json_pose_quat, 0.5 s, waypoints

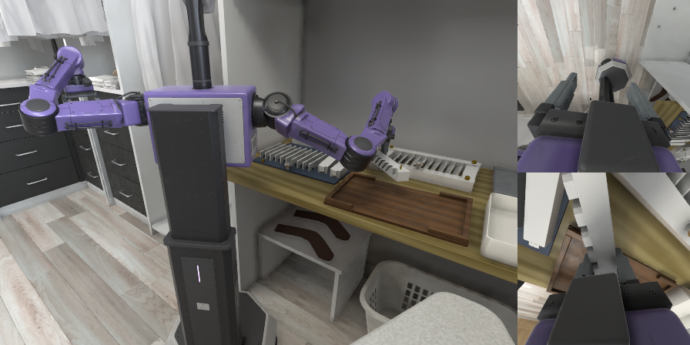R 268 -637 111, -1 -1 -100, 23 -97 0, 41. L 147 535 290, 0 0 -100, 77 -64 0, 94. Base. Camera -887 -329 528, 90 14 -40, 15 -99 -2
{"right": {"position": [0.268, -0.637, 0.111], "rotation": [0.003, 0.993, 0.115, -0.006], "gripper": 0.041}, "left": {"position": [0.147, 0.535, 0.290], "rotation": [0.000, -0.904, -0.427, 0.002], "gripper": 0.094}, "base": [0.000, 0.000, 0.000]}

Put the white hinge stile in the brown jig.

{"right": {"position": [0.182, -0.705, 0.111], "rotation": [0.007, 0.902, 0.432, -0.014], "gripper": 0.031}, "left": {"position": [0.147, 0.536, 0.290]}, "base": [0.000, 0.000, 0.001]}
